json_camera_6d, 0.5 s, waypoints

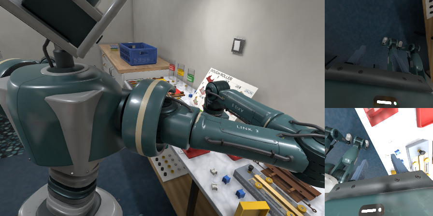R 167 126 661, -5 87 48, 97 -6 22, 66. L -493 -5 842, -4 88 48, 95 19 -26, 74. Base. Camera 597, 4 -88 -48
{"right": {"position": [0.167, 0.126, 0.661], "rotation": [-0.217, -0.482, 0.849, 0.975, -0.059, 0.216], "gripper": 0.066}, "left": {"position": [-0.493, -0.005, 0.842], "rotation": [0.313, -0.440, 0.841, 0.949, 0.185, -0.256], "gripper": 0.074}, "base": [0.000, 0.000, 0.000]}

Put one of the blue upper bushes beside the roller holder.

{"right": {"position": [0.166, 0.126, 0.662], "rotation": [-0.217, -0.482, 0.849, 0.975, -0.059, 0.216], "gripper": 0.066}, "left": {"position": [-0.493, -0.005, 0.842], "rotation": [0.314, -0.441, 0.841, 0.949, 0.185, -0.257], "gripper": 0.074}, "base": [0.010, 0.063, -0.115]}
